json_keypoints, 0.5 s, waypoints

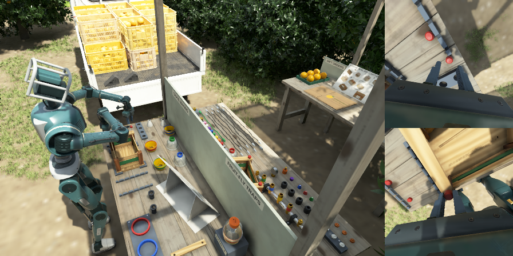R 285 113 157, -1 -1 -100, -28 -96 1, 20. L 484 355 66, 0 0 -100, 72 70 0, 38. Base. Camera 243 -1412 1297, 34 72 -61, 90 -43 0
{"right": {"points": [286.1, 113.6, 276.9, 291.2, 132.4, 156.7, 279.8, 93.7, 157.0]}, "left": {"points": [485.0, 355.1, 185.8, 505.2, 375.2, 65.7, 463.8, 334.9, 65.9]}, "base": [0.0, 0.0, 0.000]}

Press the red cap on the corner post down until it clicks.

{"right": {"points": [286.1, 113.6, 279.8, 292.8, 138.1, 159.6, 278.2, 87.9, 160.0]}, "left": {"points": [484.9, 354.9, 186.0, 505.1, 375.0, 65.9, 463.6, 334.7, 66.1]}}
